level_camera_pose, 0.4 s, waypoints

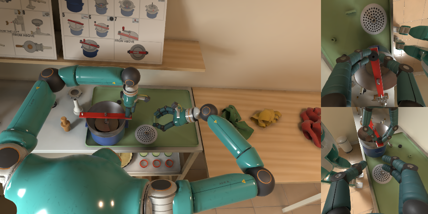R 90 822 550, -81 56 16, 20 1 98, 35, tips 0 -27 145, 12 25 147, -12 26 146. L -34 847 597, 0 100 0, -15 0 -99, 19, tips 0 18 146, 12 -16 146, -12 -21 147. Base. Camera 1033, 10 79 60, 99 -13 0
R522705387419556516520501598035t500500500i500500500m500500500 L491712399500600500485500401019t500500500i500500500m500500500 B500500500

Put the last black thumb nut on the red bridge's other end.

R522705387419556516519501598035t500501500 L490705406499600503504503400031t500507500i500493500m500497500
